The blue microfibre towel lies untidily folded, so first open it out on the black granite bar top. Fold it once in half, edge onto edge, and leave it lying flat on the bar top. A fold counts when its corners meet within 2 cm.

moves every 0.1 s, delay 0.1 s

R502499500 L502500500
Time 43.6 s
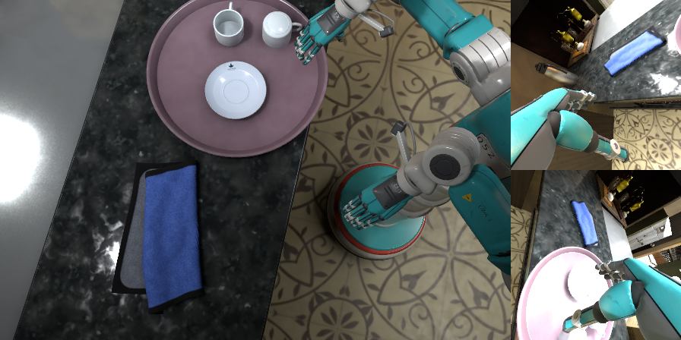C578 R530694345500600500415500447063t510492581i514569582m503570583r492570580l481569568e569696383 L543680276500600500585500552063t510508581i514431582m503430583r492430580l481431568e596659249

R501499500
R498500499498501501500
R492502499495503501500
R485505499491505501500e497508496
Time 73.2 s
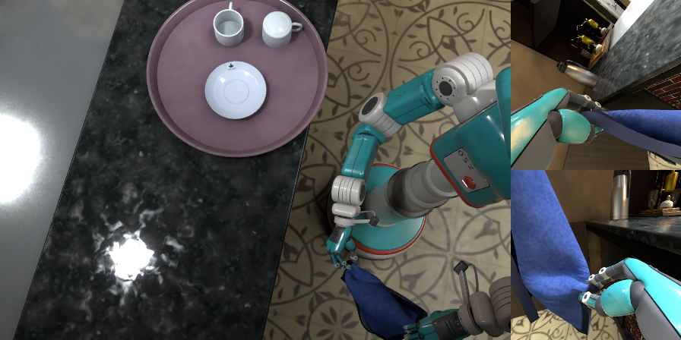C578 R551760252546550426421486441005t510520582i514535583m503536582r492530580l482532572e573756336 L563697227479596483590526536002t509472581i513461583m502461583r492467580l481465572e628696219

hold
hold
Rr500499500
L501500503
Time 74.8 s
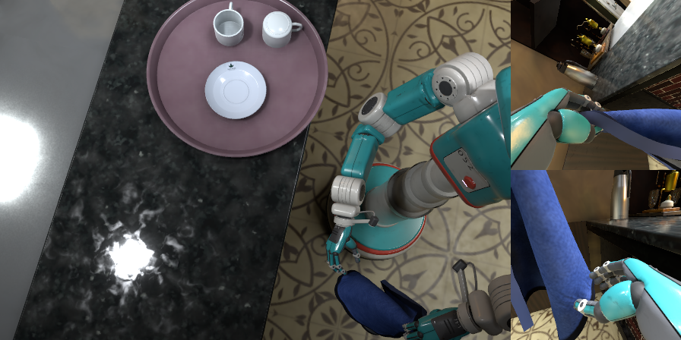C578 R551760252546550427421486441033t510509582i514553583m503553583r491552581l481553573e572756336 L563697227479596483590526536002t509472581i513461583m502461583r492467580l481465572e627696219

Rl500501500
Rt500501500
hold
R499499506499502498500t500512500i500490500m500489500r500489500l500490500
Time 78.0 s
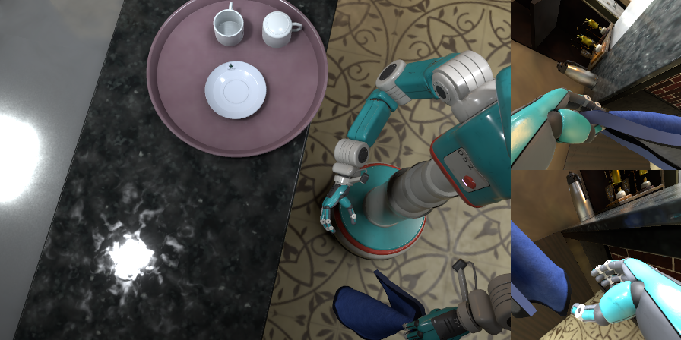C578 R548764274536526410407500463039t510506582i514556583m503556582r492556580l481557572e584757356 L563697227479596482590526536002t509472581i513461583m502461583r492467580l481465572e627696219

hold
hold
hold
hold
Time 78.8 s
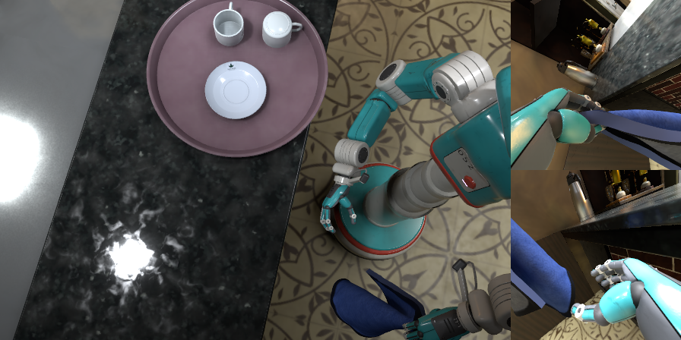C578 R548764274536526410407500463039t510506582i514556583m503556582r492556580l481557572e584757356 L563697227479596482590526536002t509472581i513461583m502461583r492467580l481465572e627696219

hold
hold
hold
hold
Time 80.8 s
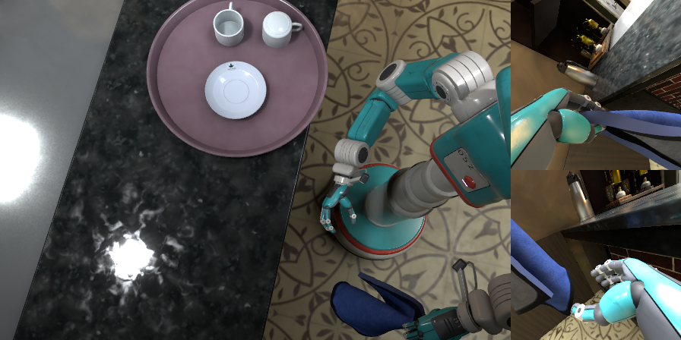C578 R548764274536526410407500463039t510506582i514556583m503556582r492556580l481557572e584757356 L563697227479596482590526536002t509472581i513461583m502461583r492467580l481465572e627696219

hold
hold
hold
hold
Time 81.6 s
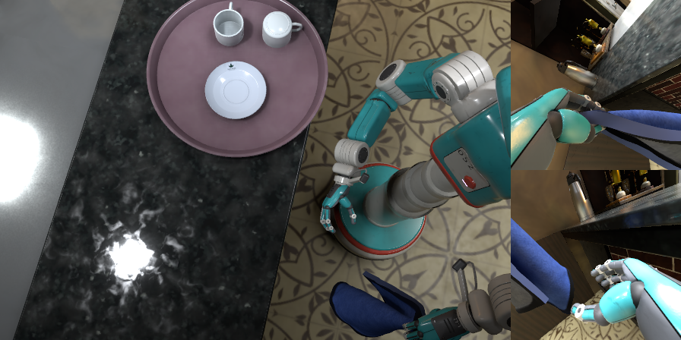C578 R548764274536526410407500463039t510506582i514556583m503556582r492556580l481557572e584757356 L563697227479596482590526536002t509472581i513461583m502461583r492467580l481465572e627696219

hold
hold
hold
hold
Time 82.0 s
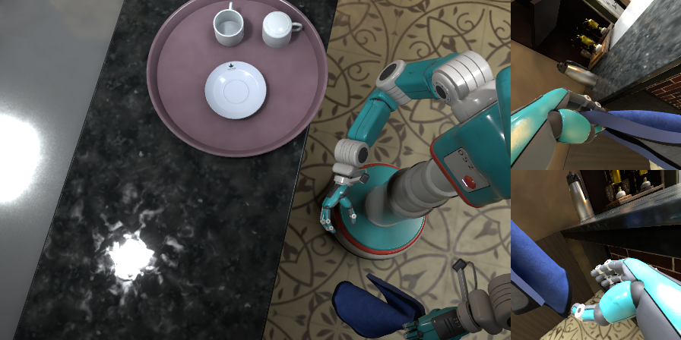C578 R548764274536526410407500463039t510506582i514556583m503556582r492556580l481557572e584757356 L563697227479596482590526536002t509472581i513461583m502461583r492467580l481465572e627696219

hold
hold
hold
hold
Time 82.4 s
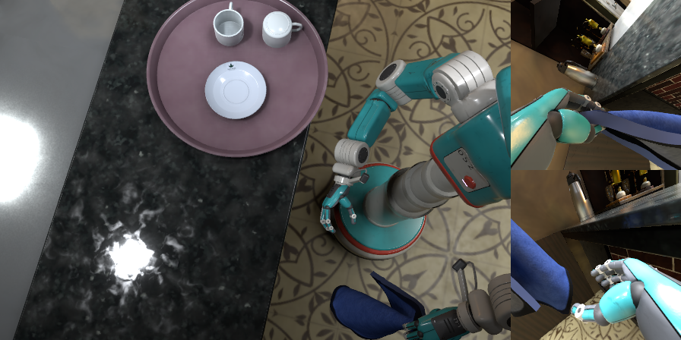C578 R548764274536526410407500463039t510506582i514556583m503556582r492556580l481557572e584757356 L563697227479596482590526536002t509472581i513461583m502461583r492467580l481465572e627696219

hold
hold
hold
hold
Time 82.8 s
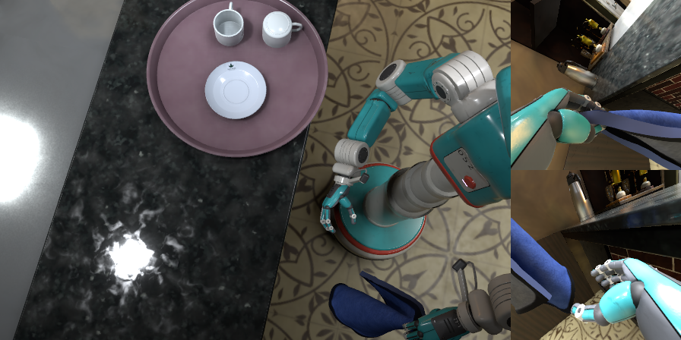C578 R548764274536526410407500463039t510506582i514556583m503556582r492556580l481557572e584757356 L563697227479596482590526536002t509472581i513461583m502461583r492467580l481465572e627696219

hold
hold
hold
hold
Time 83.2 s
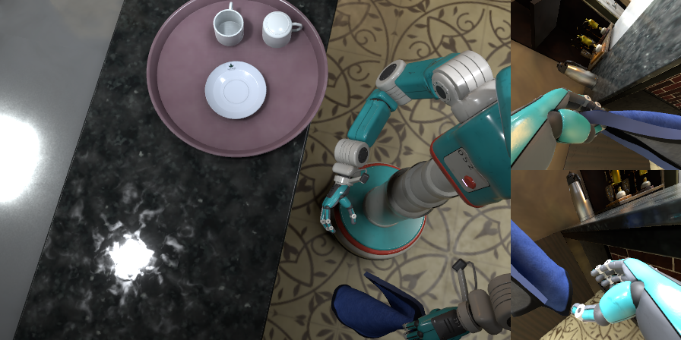C578 R548764274536526410407500463039t510506582i514556583m503556582r492556580l481557572e584757356 L563697227479596482590526536002t509472581i513461583m502461583r492467580l481465572e627696219

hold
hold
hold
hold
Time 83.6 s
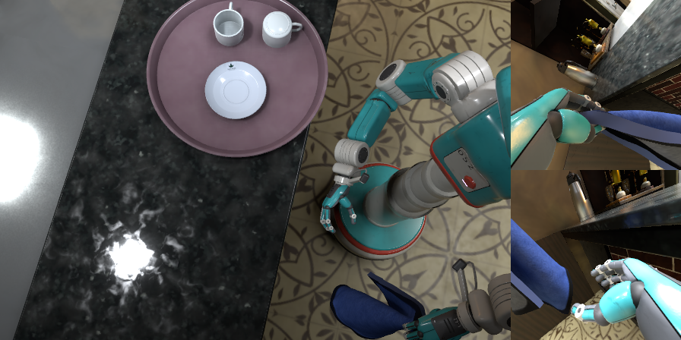C578 R548764274536526410407500463039t510506582i514556583m503556582r492556580l481557572e584757356 L563697227479596482590526536002t509472581i513461583m502461583r492467580l481465572e627696219

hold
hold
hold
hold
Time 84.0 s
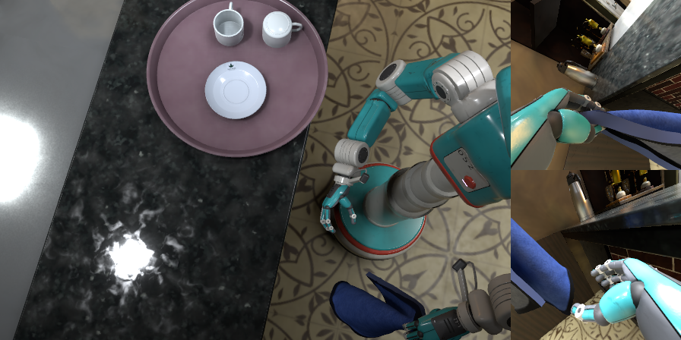C578 R548764274536526410407500463039t510506582i514556583m503556582r492556580l481557572e584757356 L563697227479596482590526536002t509472581i513461583m502461583r492467580l481465572e627696219

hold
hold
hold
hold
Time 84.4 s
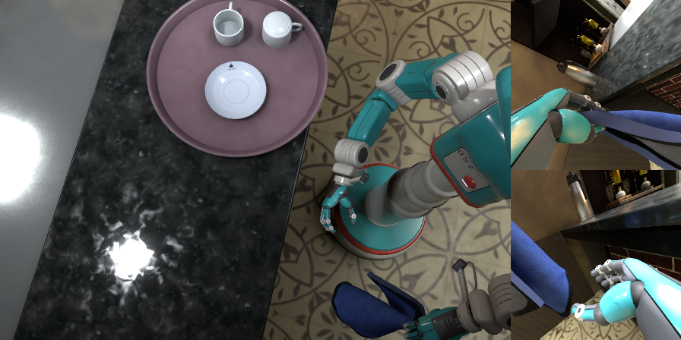C578 R548764274536526410407500463039t510506582i514556583m503556582r492556580l481557572e584757356 L563697227479596482590526536002t509472581i513461583m502461583r492467580l481465572e627696219

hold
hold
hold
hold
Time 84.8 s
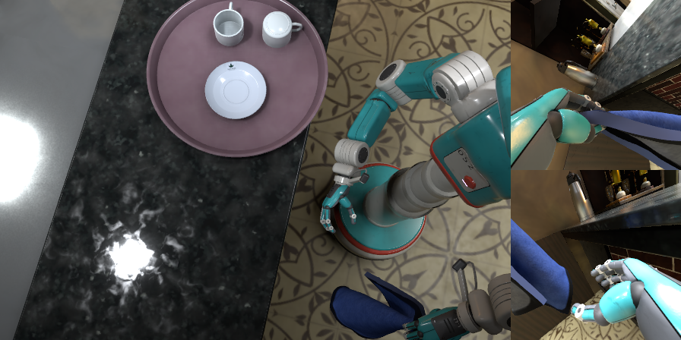C578 R548764274536526410407500463039t510506582i514556583m503556582r492556580l481557572e584757356 L563697227479596482590526536002t509472581i513461583m502461583r492467580l481465572e627696219

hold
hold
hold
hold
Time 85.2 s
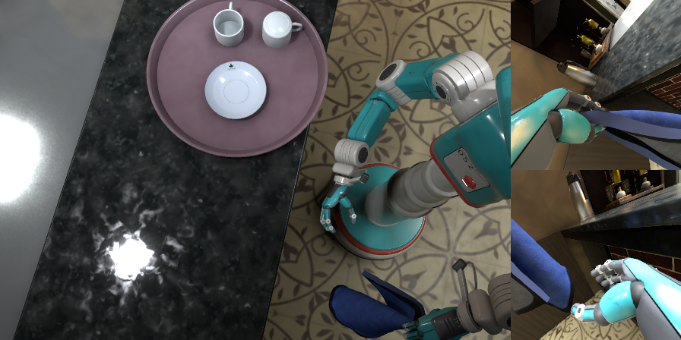C578 R548764274536526410407500463039t510506582i514556583m503556582r492556580l481557572e584757356 L563697227479596482590526536002t509472581i513461583m502461583r492467580l481465572e627696219

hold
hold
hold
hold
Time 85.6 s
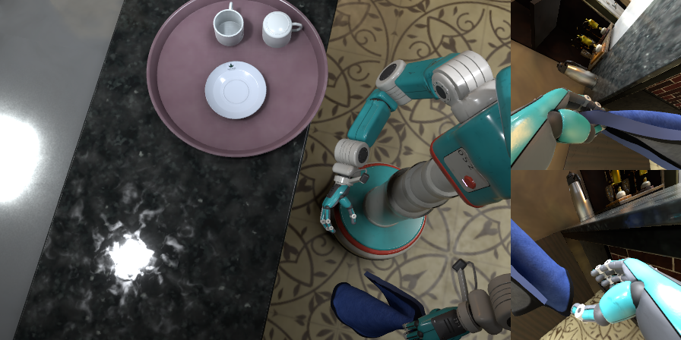C578 R548764274536526410407500463039t510506582i514556583m503556582r492556580l481557572e584757356 L563697227479596482590526536002t509472581i513461583m502461583r492467580l481465572e627696219

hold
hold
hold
R509500486500493500500t500501500i500499500r500499500
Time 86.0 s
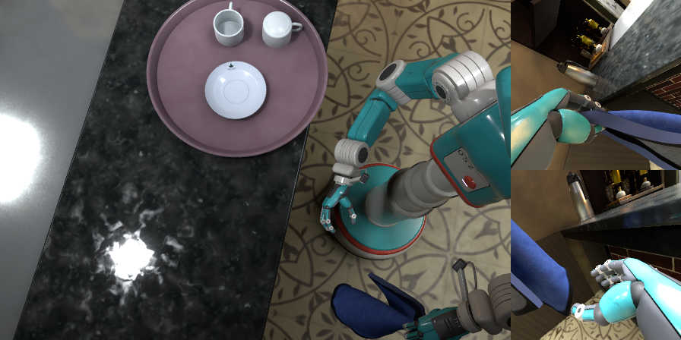C578 R548764274536526410407500463039t510506582i514556583m503556582r492556580l481557572e584757356 L563697227479596482590526536002t509472581i513461583m502461583r492467580l481465572e627696219

R516500471500487500500r500498500l500499500
R519501464500484500500t500507500i500496500m500498500
R520501465500484500500t500502500i500498500m500497500r500498500l500498500
R520501465500484500500t500505500i500497500m500498500
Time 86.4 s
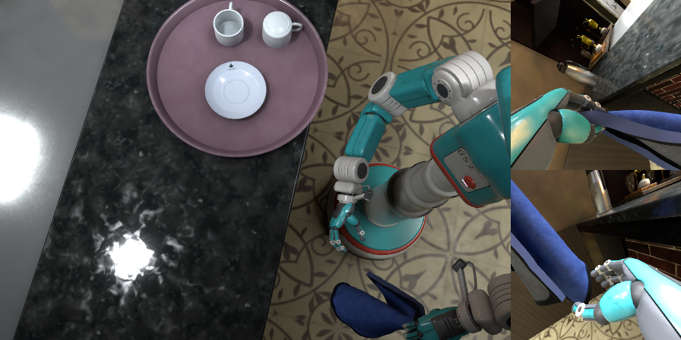C578 R555764262551526418415500447035t510509582i514553583m503555582r492555580l481556572e579757349 L563697227479596482590526536002t509472581i513461583m502461583r492467580l481465572e627696219

R519500467500486500500t500499500i500501500m500499500
R517501475500491500500i500501500
R515503483t500498500
R514504487
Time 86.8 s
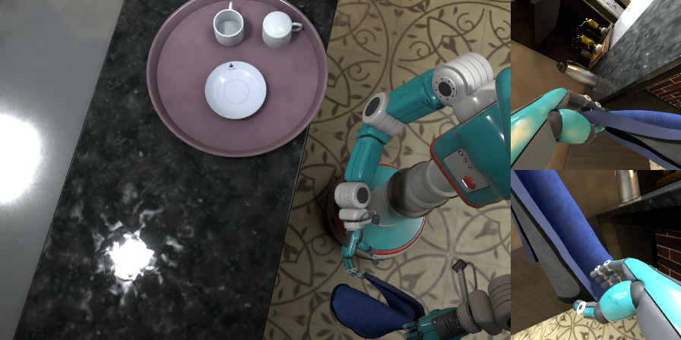C578 R562765249564526428425500434034t510510582i514553583m503554582r492554580l481555572e575757337 L563698227479596482590526536002t509472581i513461583m502461583r492467580l481465572e627696219

R514504488e501500488
R513504488e498498489
R512504488e499499489
R508503493e501500492
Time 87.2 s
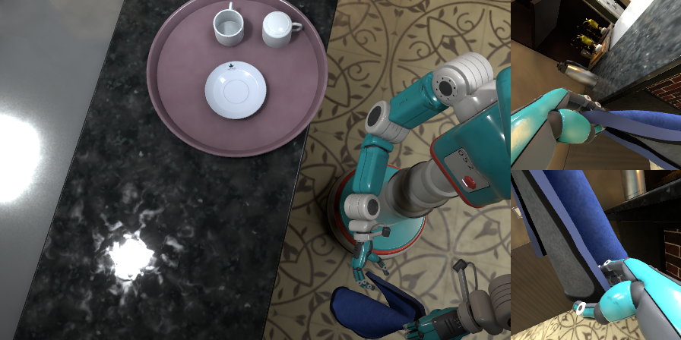C578 R568767243564526428425500434034t510509582i514553583m503554582r492554580l481555572e576757332 L563697227479596482590526536002t509472581i513461583m502461583r492467580l481465572e627696219

hold
hold
hold
hold
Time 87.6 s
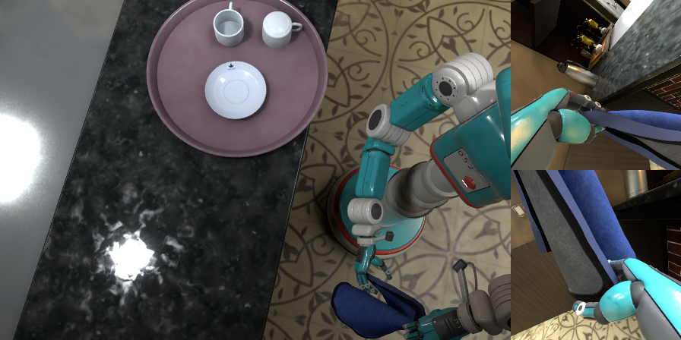C578 R569768242564526428425500434034t510509582i514553583m503554582r492554580l481555572e577758330 L563697227479596482590526536002t509472581i513461583m502461583r492467580l481465572e627696219

hold
R499498502
hold
R500499502
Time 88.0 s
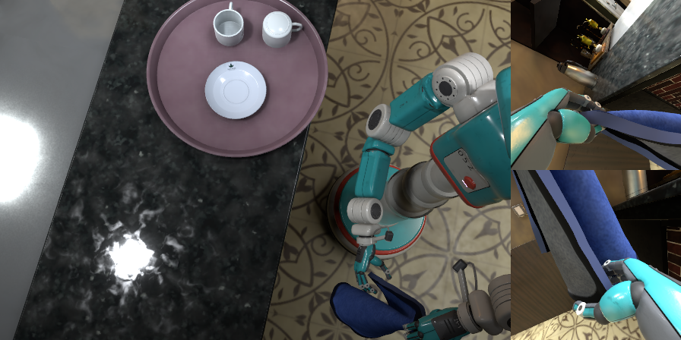C578 R569768242564526428425500434034t510509582i514553583m503554582r492554580l481555572e577757330 L563697227479596482590526536002t509472581i513461583m502461583r492467580l481465572e627696219

hold
hold
hold
hold
hold
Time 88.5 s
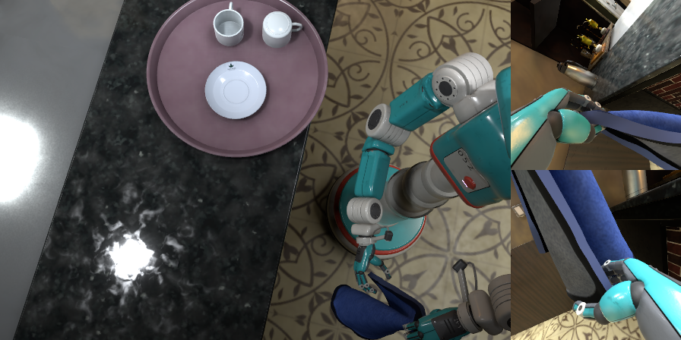C578 R569768242564526428425500434034t510509582i514553583m503554582r492554580l481555572e576757331 L563697227479596482590526536002t509472581i513461583m502461583r492467580l481465572e627696219

hold
hold
hold
hold
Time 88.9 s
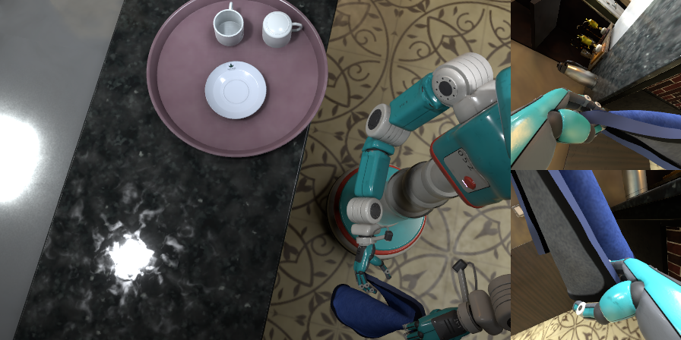C578 R569768242564526428425500434034t510509582i514553583m503554582r492554580l481555572e576757331 L563697227479596482590526536002t509472581i513461583m502461583r492467580l481465572e627696219

hold
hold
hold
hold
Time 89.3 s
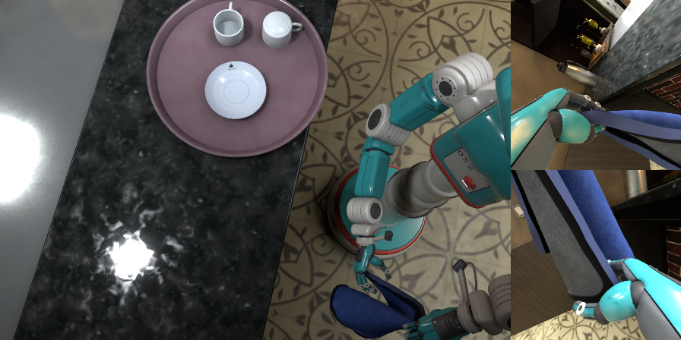C578 R569768242564526428425500434034t510509582i514553583m503554582r492554580l481555572e576757331 L563697227479596482590526536002t509472581i513461583m502461583r492467580l481465572e627696219

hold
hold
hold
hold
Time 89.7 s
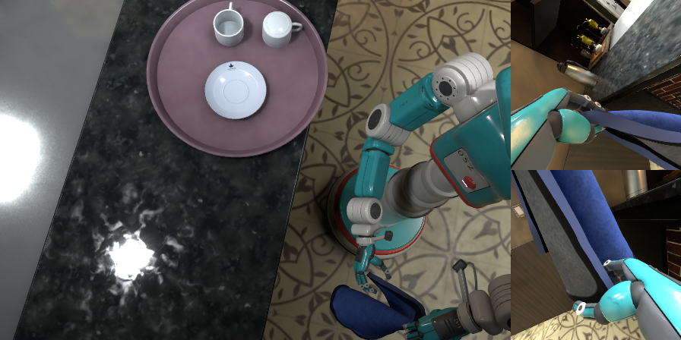C578 R569768242564526428425500434034t510509582i514553583m503554582r492554580l481555572e576757331 L563697227479596482590526536002t509472581i513461583m502461583r492467580l481465572e627696219

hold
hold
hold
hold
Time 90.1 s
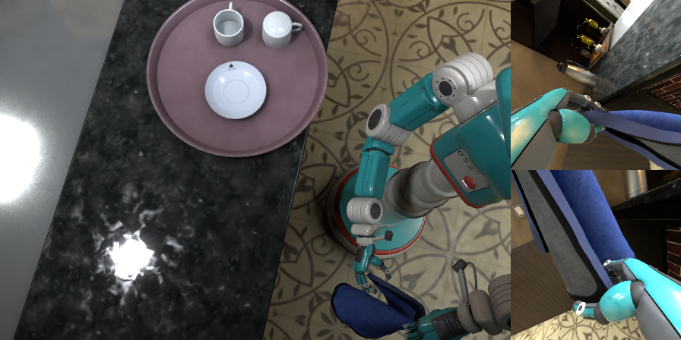C578 R569768242564526428425500434034t510509582i514553583m503554582r492554580l481555572e576757331 L563697227479596482590526536002t509472581i513461583m502461583r492467580l481465572e627696219

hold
Rt500501500i500499500m500499500r500499500l500499500
Rt500504500i500498500r500496500l500497500
Rt501509499i500495500m500498500
Rt500503500i500499500m500499500
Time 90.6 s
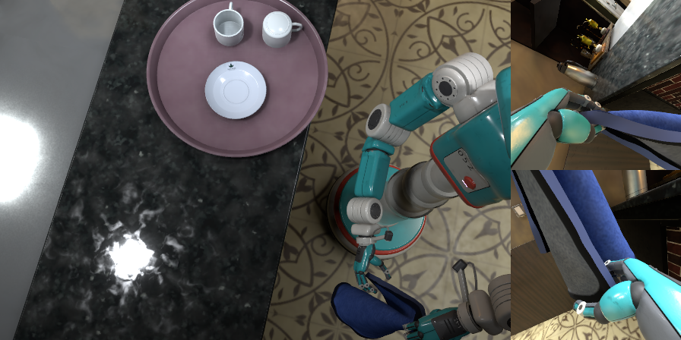C578 R569768242564526428425500434032t510511582i514552583m503553582r492552580l481553572e576757331 L563697227479596482590526536002t509472581i513461583m502461583r492467580l481465572e627696219

Rt500507499i500496500m500497500r500497500l500496500
Rt499501500i500496500m500495500r500496500
Rr500497500
Ri500499500m500501500
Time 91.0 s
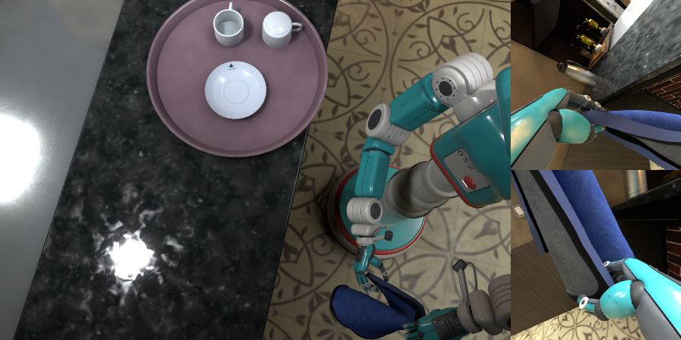C578 R569768242564526428425500434021t510517582i514548583m503549582r492548580l481549572e576757331 L563697227479596482590526536002t509472581i513461583m502461583r492467580l481465572e627696219

Rt501506499i500497500m500499500r500498500l501497500
Rt500503500i500496500m500495500r500496500l501496500
Rm500495500
Rm500495500r500498500l500498500
Rt500503500i500498500m500500499r500496500l500496500
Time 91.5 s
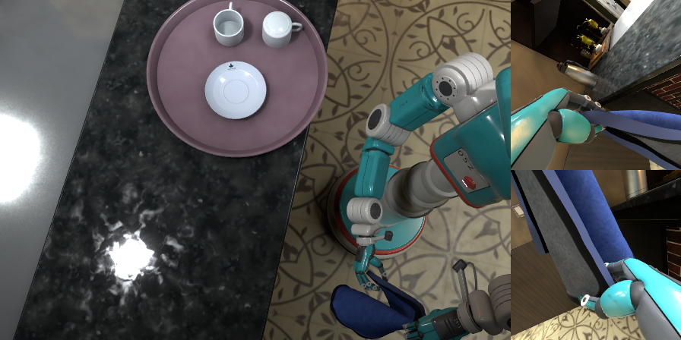C578 R569768242564526428425500434014t510519582i514543583m503545583r492544580l482545572e576757331 L563697227479596482590526536002t509472581i513461583m502461583r492467580l481465572e627696219

Rt501509498i500495499m500499500r500496500l500496500
Rt500501500i500499500r500495500l500495500
Rt500504499i500497499m500497500r500496500l500496500
Rt501507497i500495498m500495499r500497500l500497500
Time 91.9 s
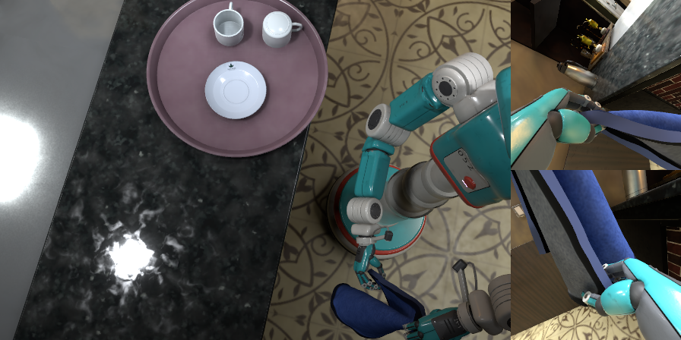C578 R569768242564526428425500434007t510524581i514540582m503544582r492540580l482541572e576757331 L563697227479596482590526536002t509472581i513461583m502461583r492467580l481465572e627696219

Rt501511496i500494498
Rm500497499l500499500
Ri499495499r500499500l500499500
Ri499494499m500498500
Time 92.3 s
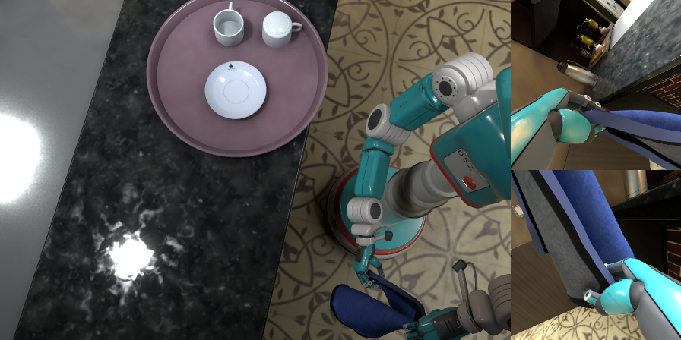C578 R569768242564526428425500434002t511526580i514539582m503540582r492537580l482538572e576757331 L563697227479596482590526536002t509472581i513461583m502461583r492467580l481465572e627696219

Rt501508497r500499500l500499500
Rt501509497i500493498m500497500r500498500l500498500
Rm500497499
Rt501510496i500493497r500498500l500498500
Rt501510496i499492497m500497499
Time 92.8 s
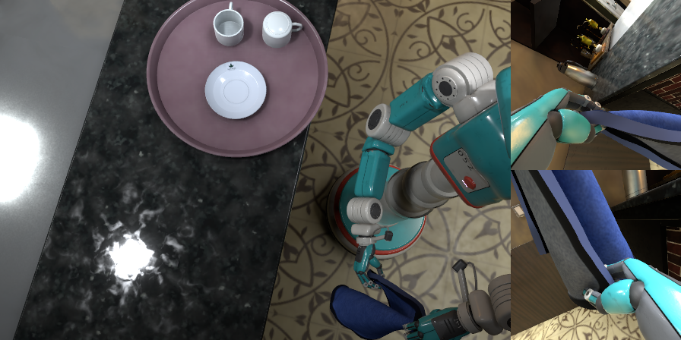C578 R569768242564526428425500434002t510527581i514539583m502539582r492535580l482536572e576757331 L563697227479596482590526536002t509472581i513461583m502461583r492467580l481465572e627696219

R500498503
R493490513501502504500 L501495502500501502500
R484479526503505508500 L501489502499502504500
R479472534504507510500 L500485503499502506500
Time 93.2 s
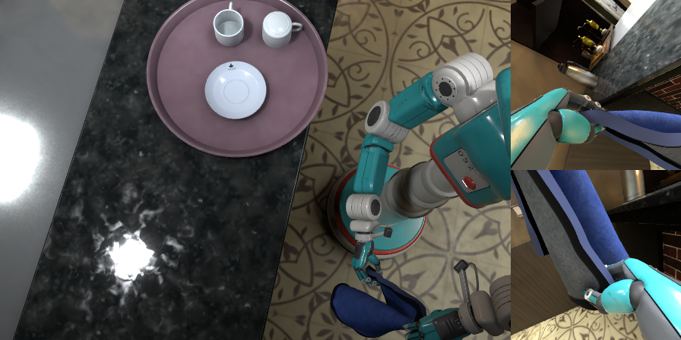C578 R567766245562529427424498435001t510527581i514539583m502538582r492534580l482535572e576758332 L563696227477596483590528535002t509472581i513461583m502461583r492467580l481465572e627696219

R477469535504508511500 L500484503499502506500
R476467533504508511500 L499485502498502506500
R475465531504508511500r500499500 L497485502498501506500
R475463529504508511500 L495485503499501506500
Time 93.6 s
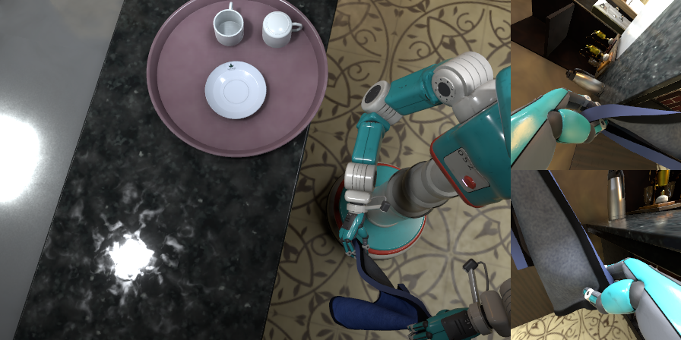C578 R556753259547543423418490444001t510527581i514539583m502539583r492534580l482535572e575757343 L562690228468593481588536531001t509472581i513461583m502461583r492467580l481465572e628695220

R475462528504507511500 L495486503499502507500
R474462527503507511500 L493486504499502507500
R473461526503508510500 L492487504499502506500
R472460524504508510500 L490487505498502506500
